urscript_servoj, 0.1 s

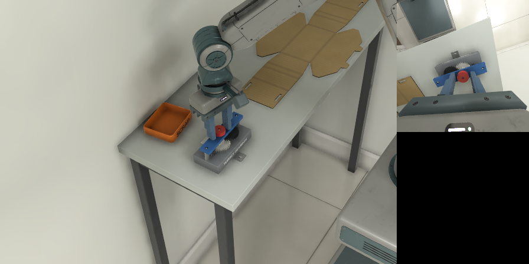R joints 7 25 46 106 -21 59 -119, 464 233 78, 0 -1 -100, 22 98 -1, 36. Torso joints 371. Camera -96 917 961, 48 -52 -71, -79 -61 -8
servoj([0.1135, 0.4337, 0.8095, 1.8445, -0.3660, 1.0257, -2.0784])
rq_move(172)
set_torso([0.371])

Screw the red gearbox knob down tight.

servoj([0.1838, 0.4694, 0.9088, 1.8430, -0.4206, 1.0452, -2.4502])
rq_move(255)
